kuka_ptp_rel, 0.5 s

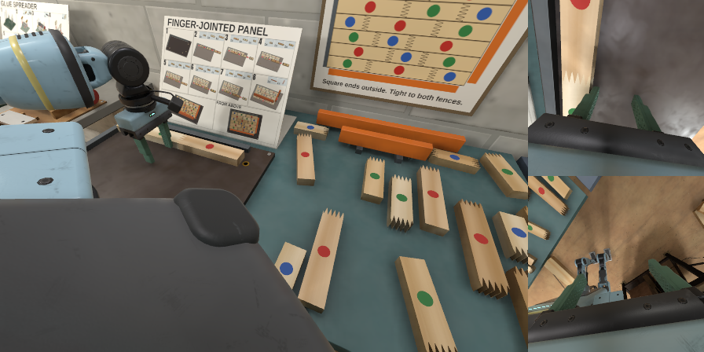R joints 39 130 33 119 144 -98 43, 305 -306 1158, 0 0 -100, 0 -100 0, 110. L joints 108 126 -80 118 96 -85 -64, 209 608 885, 0 1 -100, -83 -55 0, 58. Torso joints 338. Base. Head 57 44. Camera 181 69 1243, 39 61 -69, 84 -54 0

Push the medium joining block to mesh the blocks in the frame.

L: PTP_REL {A1 -0.86, A2 -3.58, A3 0.60, A4 -4.04, A5 -0.15, A6 -0.01, A7 -0.43}
